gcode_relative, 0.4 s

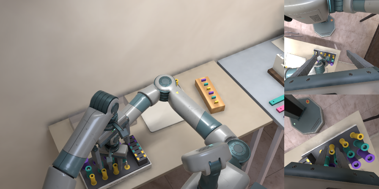R 517 21 87, 0 0 -100, 87 50 0, 36. L 369 134 488, 0 0 -100, 0 100 0, 128. Base. Camera -198 573 1550, 46 -49 -74, -76 -65 -4

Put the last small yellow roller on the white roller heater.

T1 G91 G1 X0.4 Y-1.4 Z30.3
